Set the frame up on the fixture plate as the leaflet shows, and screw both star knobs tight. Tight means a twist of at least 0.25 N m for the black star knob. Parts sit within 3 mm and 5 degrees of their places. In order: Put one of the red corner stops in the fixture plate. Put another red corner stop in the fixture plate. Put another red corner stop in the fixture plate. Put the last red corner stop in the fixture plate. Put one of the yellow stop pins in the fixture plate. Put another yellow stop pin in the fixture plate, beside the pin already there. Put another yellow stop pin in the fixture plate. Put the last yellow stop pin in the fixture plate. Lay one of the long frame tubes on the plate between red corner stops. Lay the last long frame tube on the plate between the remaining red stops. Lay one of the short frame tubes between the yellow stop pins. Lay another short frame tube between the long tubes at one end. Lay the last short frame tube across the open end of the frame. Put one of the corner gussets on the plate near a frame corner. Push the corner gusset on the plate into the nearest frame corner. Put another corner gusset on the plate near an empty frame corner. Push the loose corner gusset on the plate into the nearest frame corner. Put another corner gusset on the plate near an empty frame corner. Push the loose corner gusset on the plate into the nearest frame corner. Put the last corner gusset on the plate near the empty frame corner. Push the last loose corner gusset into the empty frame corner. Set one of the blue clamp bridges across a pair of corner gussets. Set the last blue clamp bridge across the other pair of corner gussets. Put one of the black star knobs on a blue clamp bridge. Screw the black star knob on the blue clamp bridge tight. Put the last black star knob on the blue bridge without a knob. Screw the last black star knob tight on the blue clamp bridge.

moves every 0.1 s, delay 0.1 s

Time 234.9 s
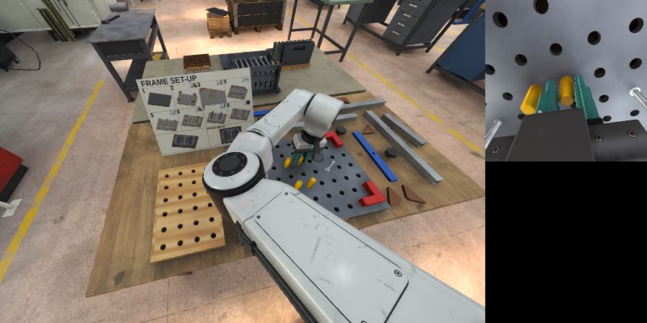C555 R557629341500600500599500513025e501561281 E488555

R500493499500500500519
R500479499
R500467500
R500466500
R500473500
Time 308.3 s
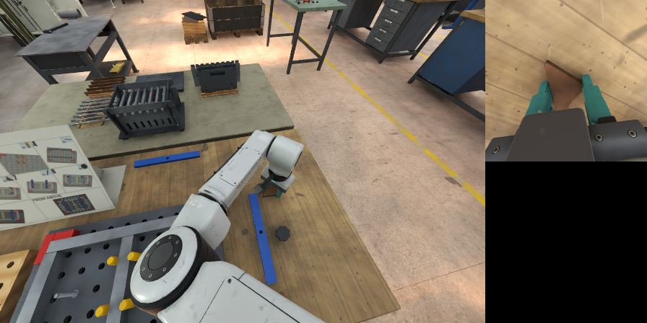C555 R531643315500600500580500440041e482569250 E488555

hold
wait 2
R499485498
R496472495e490484497
R486469484e483481484
R476475472500499500500e479484467
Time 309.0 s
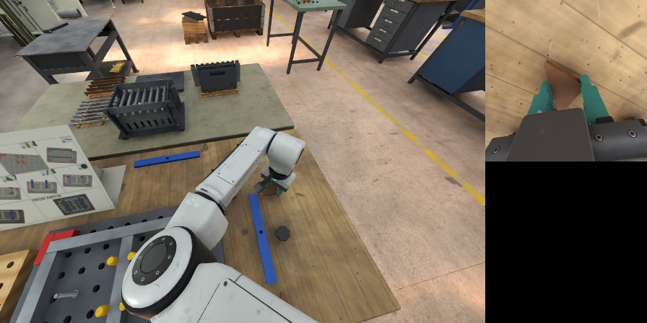C555 R528634312500600500580500440041e478564247 E488555

R467481461e478486452
R462485455500499500500e479485442
R459487452499498500500e482484436
R459487451499498500500e488483436
R459488452e493482436
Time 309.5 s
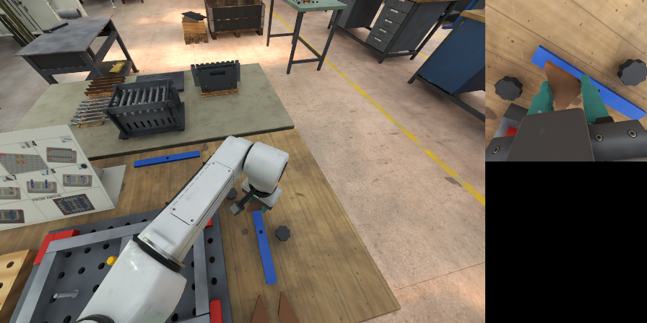C555 R511626291500600500582500443041e468556217 E488555

R458488452500499500500e498480435
R459488452500498500500e503479436
R459487452500498500500e508477438
R459487452499498500500
R459487452
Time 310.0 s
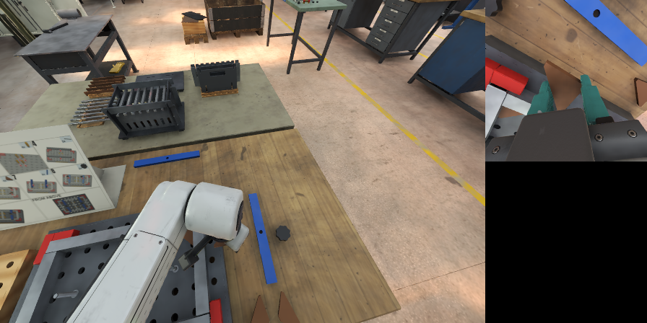C555 R487619263500600500584500445041e471545183 E488555

R459488452500499500500
R460488453500499500500
R464493458
R470499465500499500500
R481510477
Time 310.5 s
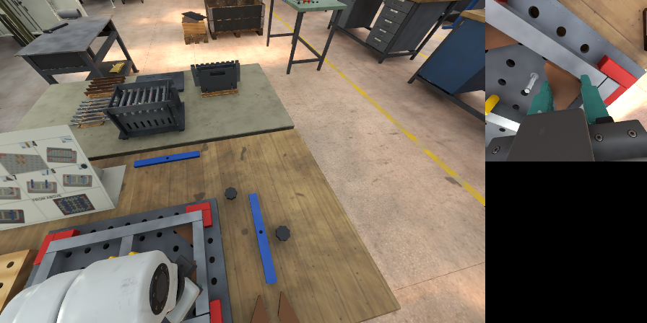C555 R469615241501600500584500446041e482538160 E488555

R490517488500499501500
R497514496
hold
hold
hold
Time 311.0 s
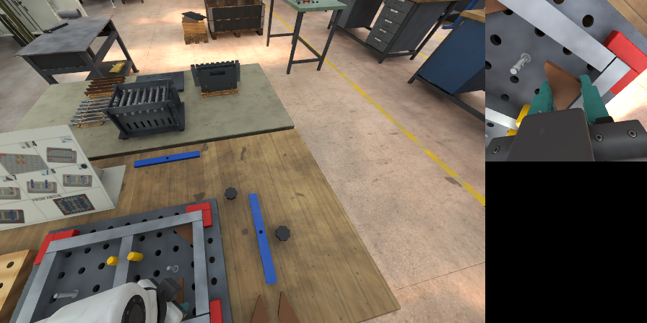C555 R465620236500600501585500447041e484540158 E488555

hold
R500499501
hold
hold
R500499500
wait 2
R500509501
R500518501499500500500e498508504
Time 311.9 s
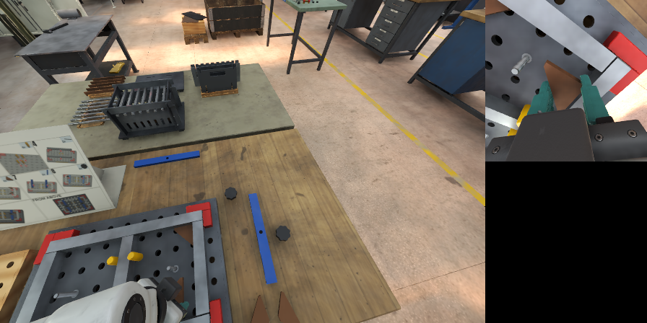C555 R465623237500600500585500447041e484541159 E488555

R500522501e498510505
R500520500e499509504
R501517500
R501513500500500500514
R500507500500500500507
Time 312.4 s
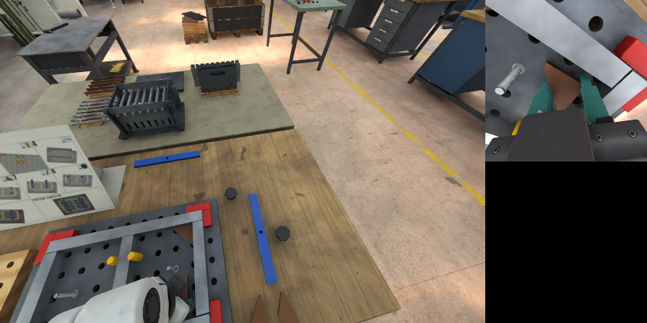C555 R465632237500600500585500447041e483546161 E488555

hold
hold
R500498499
R500490499
R498483501
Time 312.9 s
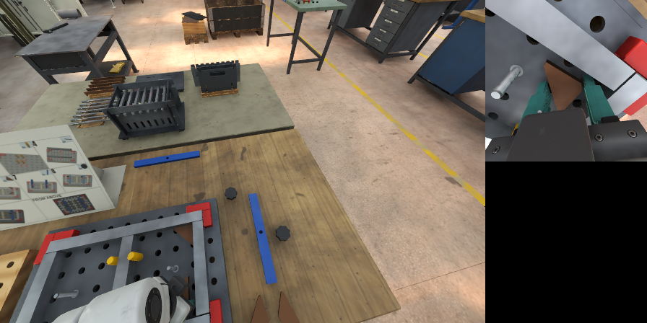C555 R465631237500600500585500447048e483546161 E488555

R487486508
R476494516
R472500519
R475504517
R485510510
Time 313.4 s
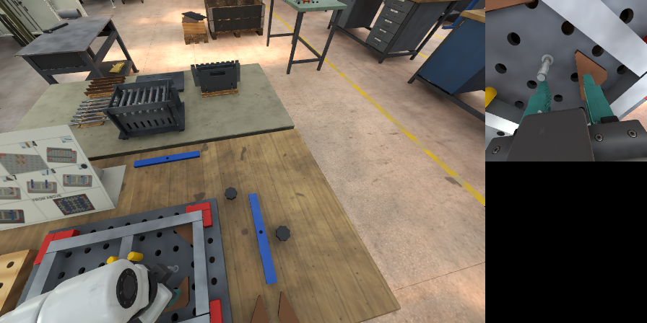C555 R454628244501600499585499447048e478545169 E488555

R495514503
R504510497
R510504494
R513501492
R513500491
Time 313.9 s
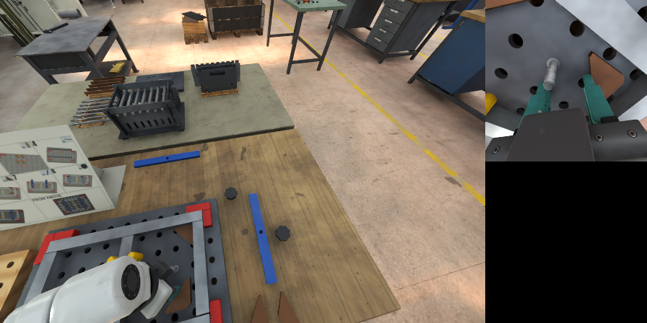C555 R456632242500600500585500447047e479548168 E488555

R511499493
R508499495
R505500497
hold
hold
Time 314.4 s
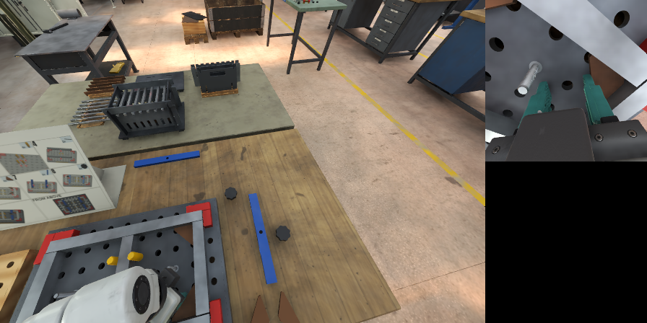C555 R460632240500600500585500447048e481548165 E488555

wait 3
R500500499
hold
hold
R500500500
hold
hold
R499496501e498495501
R498491502500500500508e497492501
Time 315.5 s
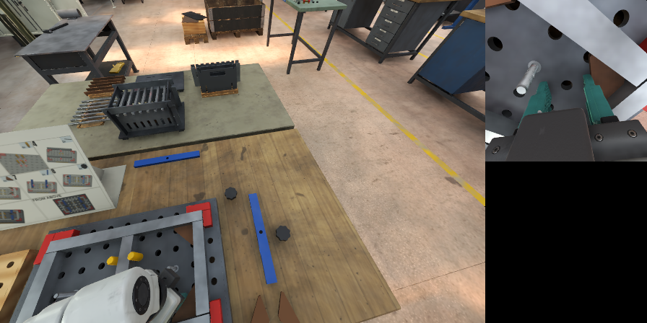C555 R460632240500600500585500447048e481547165 E488555

R498483501e498489499
R499477500e499487497
R500470500e499482496
R501468500e499481496
R500471500e499483498
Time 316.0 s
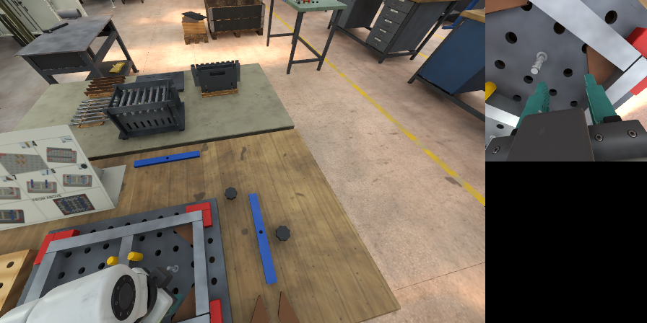C555 R459619240500600500585500447056e480539163 E488555

R500479500
R500488500
hold
hold
hold
B500501500
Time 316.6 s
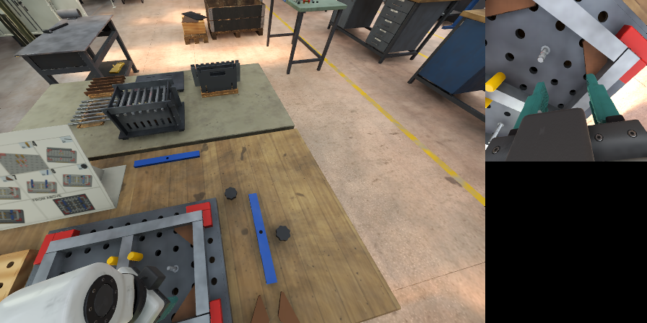C555 R459613240500600500585500447056e480536163 E488555

B499504500
B498508500
B496512500
B495516500
B494519500
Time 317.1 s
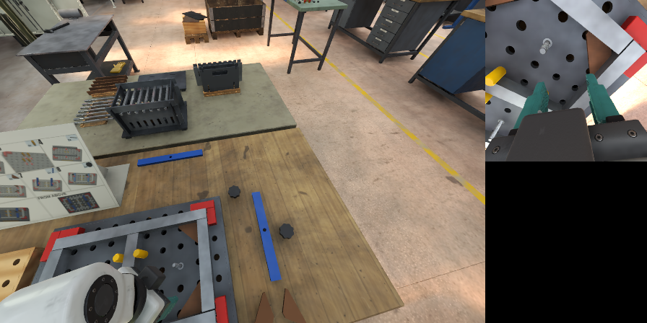C555 R459613240500600500585500447056e480536163 E488555

B493523500
B492527501
B491531501
B491534500
B490536500
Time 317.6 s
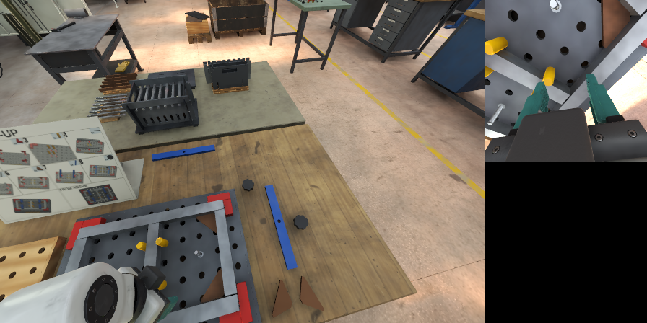C555 R459613240500600500585500447056e482536164 E488555

B489538501
B488540501
B487542500
B487543500
B487544501
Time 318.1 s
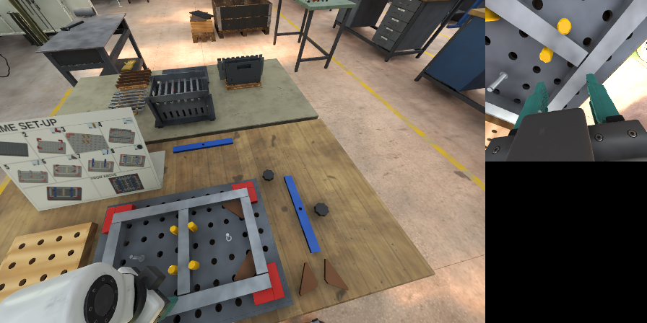C555 R459613240500600500585500447056e482536164 E488555

B487545501
B487545500
B487545500
B487544501
B488543501
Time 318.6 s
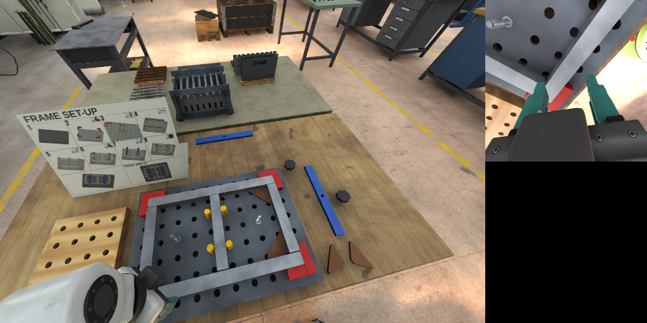C555 R459613240500600500585500447056e480536163 E488555

B488541500
B488539500
B489538501
R500500500 B490535501
B491532500
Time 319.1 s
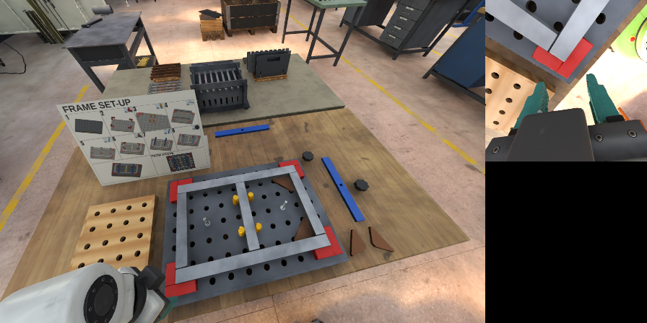C555 R459613240500600500585500447056e480536163 E488555

B492529500
B492526500
B493522500
B495518501
B496514501
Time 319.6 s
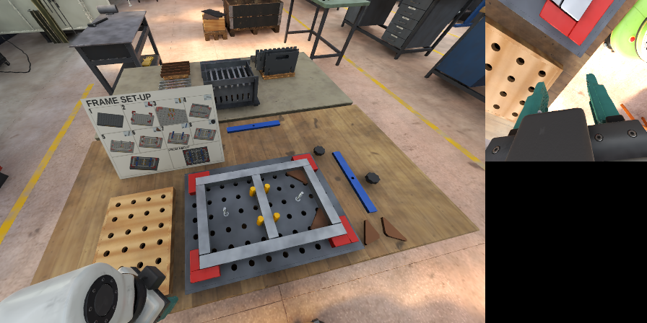C555 R459613240500600500585500447056e481536163 E488555

B497510500
B498506500
hold
hold
R517500518500504500500
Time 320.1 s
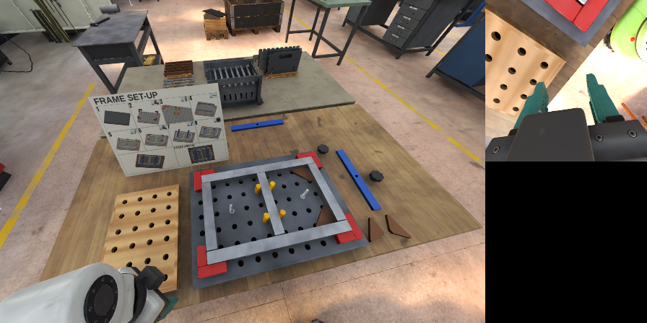C555 R459613240500600500585500447056e480536163 E488555

R533501536500508500500
R543501546500511500500
R545501545500513500500e480505543
R548501544500515500500e481505547
R549501542500516500500e483506550
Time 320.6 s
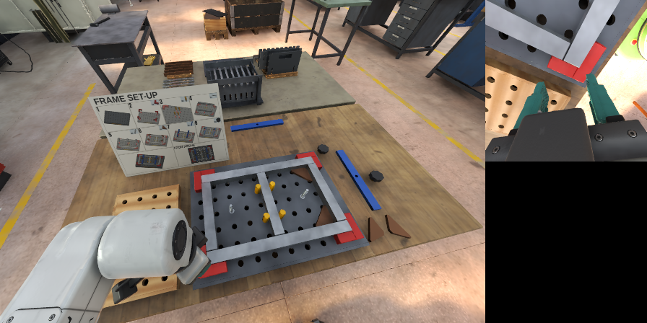C555 R480614262500600499572500431056e471539182 E488555

R551501539500518500500e486507553
R553501537500520500500e489507557
R555501534500521500500e493508560
R556502532500522499500e497509561
R557501529501524499500e502508562
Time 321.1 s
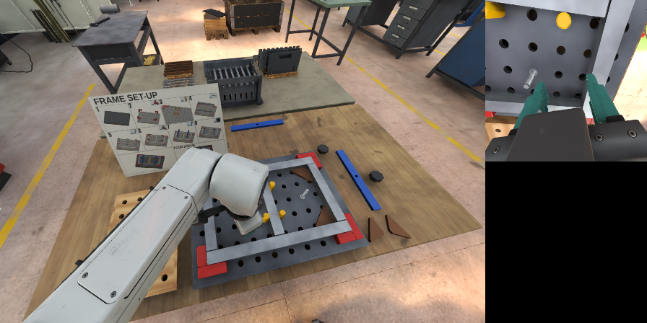C555 R511615283500600499538499408056e465543213 E488555

R559501526501525500500e507507565
R560501522500525500500e512507566
R562501519500526500500e517507566
R562501515500526500500e522508564
R563501512500526499500e528506563
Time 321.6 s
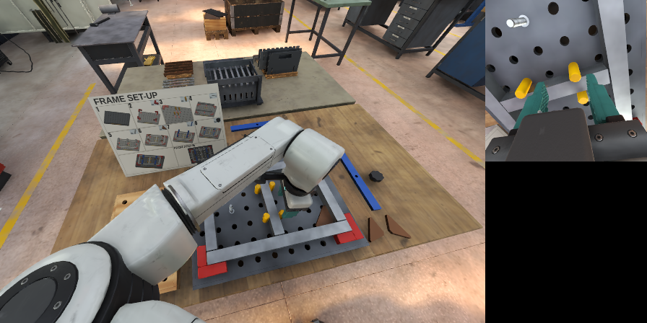C555 R540616293499600499497499400056e472547248 E488555

R564501508500526499500
R564501505501525500500
R564502501501525500500
R564501497500524499500
R565501494500522499500
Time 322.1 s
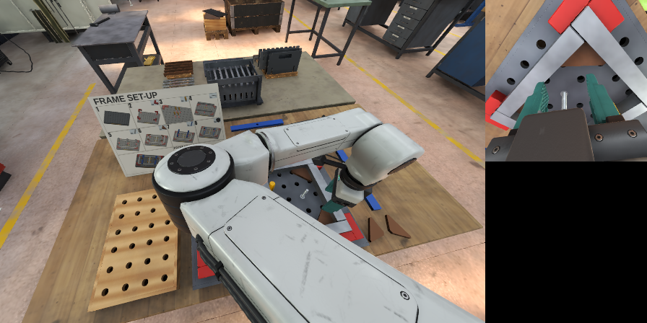C555 R574617296500600500452500412056e494551279 E488555

R564501491500521500500e556506543
R563501488500520500500e560503539
R562501486500518499500e562504532
R562501483500516499500e563505526
R561502481501515499500
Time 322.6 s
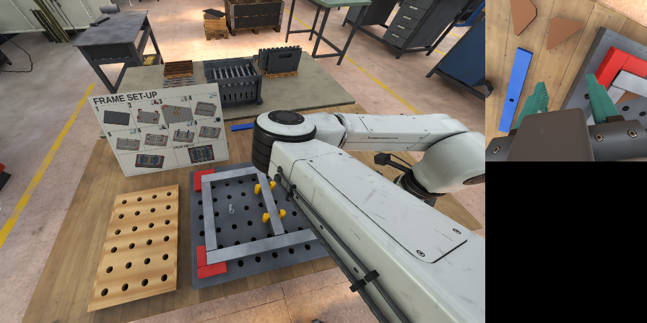C555 R608617289500600500425499434056e526553299 E488555

R556506480501513500500
R548510481500511500500
R532516487500508499500
R516520494500505499500
R505514498
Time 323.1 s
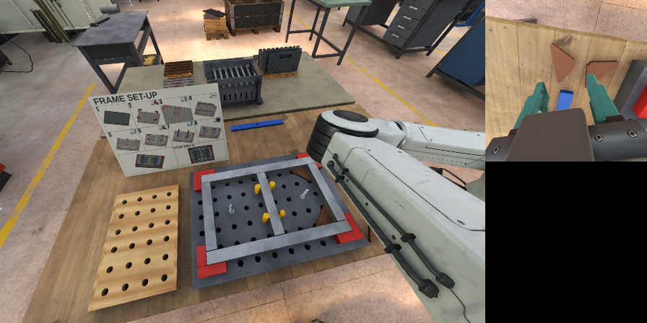C555 R629624282500600500414500449056e549558302 E488555

hold
hold
hold
hold
R499510501500501500500
R499522501500502500500
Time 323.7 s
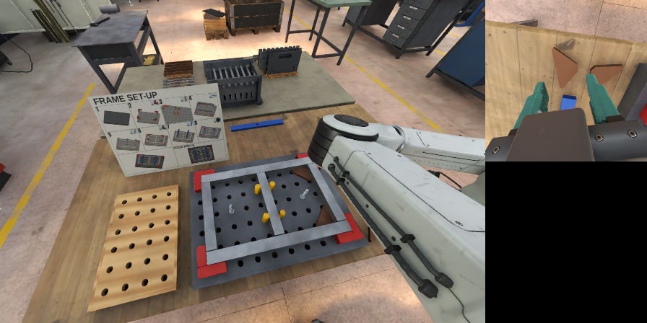C555 R629625282500600500414500449056e549560302 E488555

R499530500500502500500e500511496
R499531500500502500500
R499526501
R500520500500500500474
R500511500
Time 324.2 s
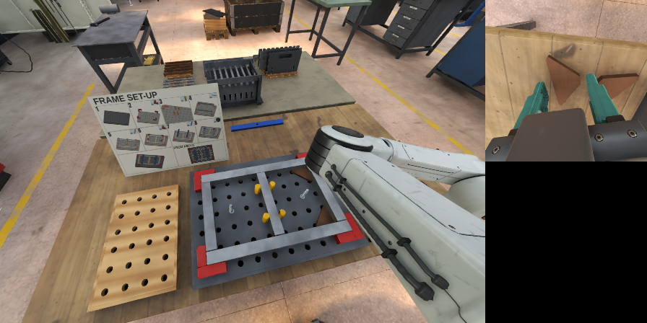C555 R629640282500600500412500452056e549566299 E488555

R500504499
hold
hold
hold
hold
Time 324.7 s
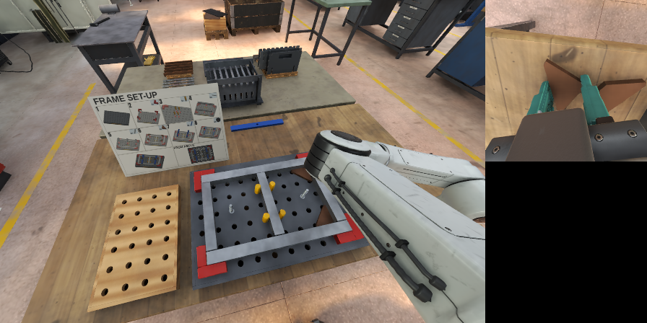C555 R629642282500600500413500452041e549566299 E488555

hold
R499486501
R496471503
R484463509500498500500
R471464516500497500500
R457473522500496500500e452478499
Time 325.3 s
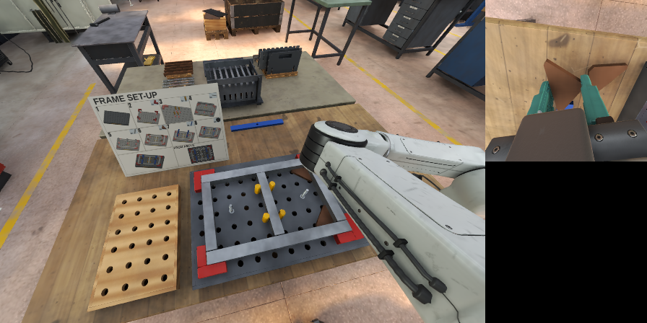C555 R622629286500600500414500450041e541559301 E488555

R449482524500496500500e445479493
R444488524500495500500
R443488522500495500500
R441488519500495501500
R441488515500494501500
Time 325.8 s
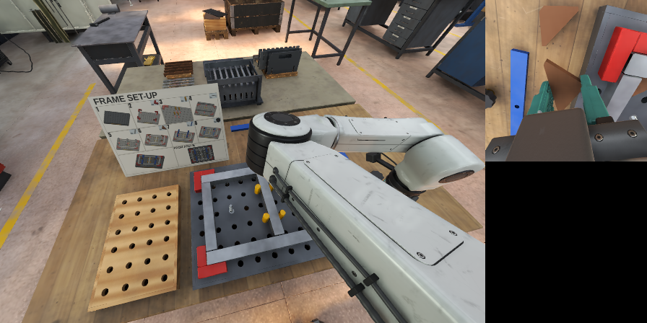C555 R593621297500600500418500442041e511551292 E488555

R440488512500493500500
R440488509500493500500e449481464
R440487505500494500500
R439487502500493501500
R439487497499493500500
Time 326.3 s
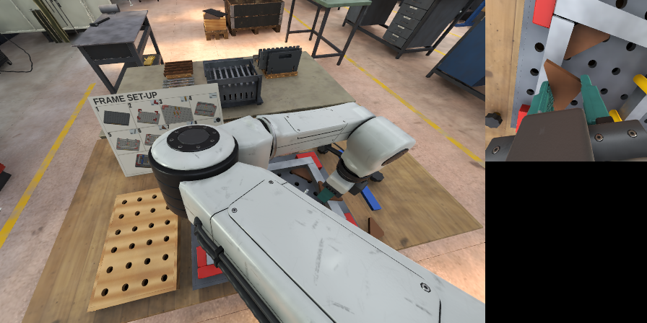C555 R557614301500600500427500431041e485542271 E488555

R440487494499493500500e463493446
R440488490500493500500e467500440
R441488486500493501500e471506436
R442488482500494501500e478507436
R443488480500494500500e483502436
